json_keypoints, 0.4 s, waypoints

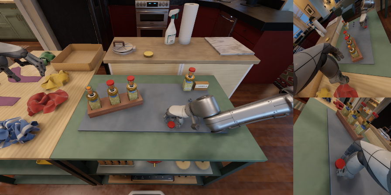R 490 -134 28, 0 0 -100, 54 84 0, 22, tips 14 24 134, 16 79 135, 7 47 80, -11 43 71. L 545 481 305, 0 0 -100, -54 84 0, 67, tips 12 -9 134, 25 -93 136, 7 -93 135, -11 -43 71. Base. Head 0 46. Camera 135 2 600, 70 0 -72, 0 -100 0
{"right": {"points": [490.6, -133.9, 148.1, 478.9, -151.6, 28.1, 501.8, -116.0, 28.1], "thumb": [14.3, 24.5, 134.0], "index": [16.3, 79.0, 135.4], "middle": [6.7, 47.1, 80.2], "ring": [-10.7, 43.4, 71.4]}, "left": {"points": [544.6, 480.9, 425.1, 521.4, 517.6, 305.0, 568.2, 443.7, 305.2], "thumb": [11.8, -9.1, 134.0], "index": [25.4, -92.9, 135.5], "middle": [6.8, -92.6, 135.4], "ring": [-10.5, -43.3, 71.4]}, "base": [0.0, 0.0, 0.000], "head": [0.001, 0.799]}

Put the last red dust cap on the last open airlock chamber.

{"right": {"points": [490.4, -134.5, 176.9, 482.9, -145.7, 57.0, 496.9, -124.0, 56.8], "thumb": [14.4, 31.8, 132.8], "index": [16.8, 70.4, 134.3], "middle": [6.8, 47.2, 74.5], "ring": [-10.7, 43.5, 66.2]}, "left": {"points": [544.7, 480.9, 425.1, 521.5, 517.7, 304.9, 568.4, 443.6, 305.2], "thumb": [11.7, -9.4, 134.1], "index": [25.4, -93.6, 135.5], "middle": [6.1, -93.2, 135.4], "ring": [-10.6, -43.9, 71.4]}, "base": [-0.1, 0.0, 0.000]}
